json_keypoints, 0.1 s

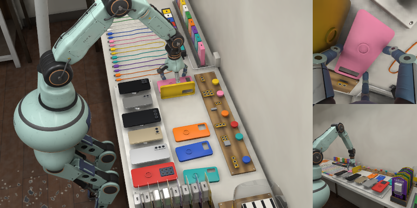R 474 99 22, 0 0 -100, -1 100 0, 99, tips 0 -64 146, 46 28 146, -46 29 146. Base. Camera 210 -1424 1458, 8 69 -72, 98 -17 -6
{"arm": {"points": [473.5, 99.4, 142.0, 474.4, 40.1, 22.0, 472.8, 158.9, 22.0], "thumb": [0.0, -63.7, 146.3], "index": [46.2, 28.4, 146.3], "middle": [-45.9, 28.9, 146.5]}, "base": [0.0, 0.0, 0.000]}

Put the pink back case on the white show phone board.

{"arm": {"points": [460.8, 86.5, 172.4, 461.6, 34.6, 52.5, 460.1, 138.3, 52.4], "thumb": [0.0, -54.3, 146.7], "index": [41.7, 22.7, 146.3], "middle": [-39.4, 20.8, 146.4]}}
